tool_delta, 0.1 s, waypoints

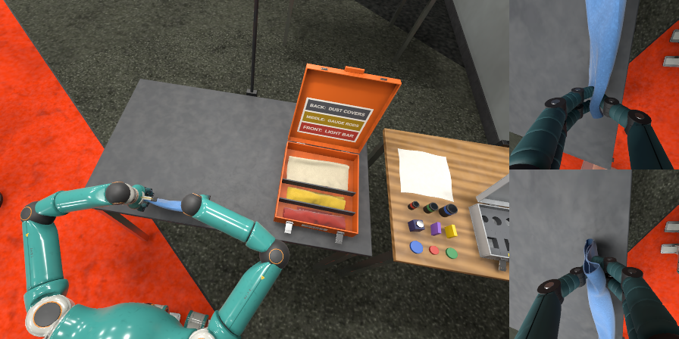R -144 1017 347, 6 96 28, -17 29 -94, 0, tips 0 -10 146, 12 4 147, -12 5 146. L -386 1018 383, 5 96 28, -16 28 -94, 0, tips 0 11 146, 12 -5 148, -12 -6 147. Base. Camera 1124, 4 89 46, 100 -5 0

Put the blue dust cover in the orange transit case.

R499482476502500500500t500530482i500475485m500477487 L500482476503500500500t500469481i500526486m500524487 B500499500
